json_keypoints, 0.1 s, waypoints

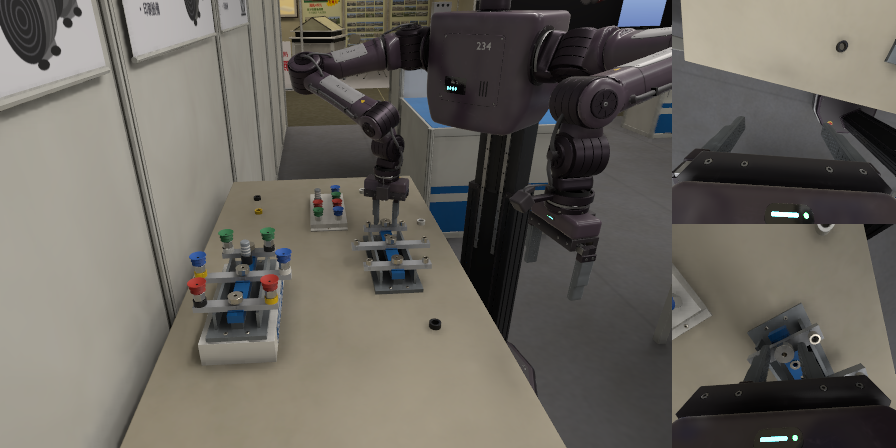R 292 -114 73, 1 0 -100, -45 89 0, 39. L 436 383 190, 0 0 -100, -52 -86 0, 110. Base. Camera 1149 624 609, -61 -66 -44, -73 68 -2
{"right": {"points": [290.8, -114.8, 192.7, 305.0, -140.7, 72.8, 278.6, -88.1, 72.7]}, "left": {"points": [436.0, 383.0, 310.1, 402.3, 327.3, 190.2, 469.6, 438.5, 190.1]}, "base": [0.0, 0.0, 0.000]}

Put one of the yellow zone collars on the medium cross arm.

{"right": {"points": [292.3, -115.7, 197.9, 306.3, -142.0, 78.0, 279.6, -89.5, 77.8]}, "left": {"points": [435.9, 383.4, 310.0, 402.2, 327.8, 190.0, 469.5, 439.0, 190.0]}, "base": [-0.1, 0.3, 0.000]}
